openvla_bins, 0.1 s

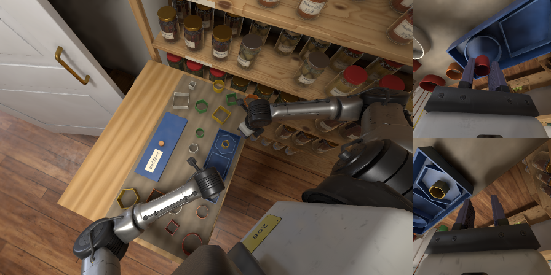R 174 -25 748, 0 31 95, 79 -58 19, 35. L 9 187 682, 0 31 95, 89 -44 14, 29. Base. Camera 795, 0 -32 -95

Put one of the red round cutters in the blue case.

128 128 128 128 128 128 95 129 128 131 128 128 128 43 128 128 128
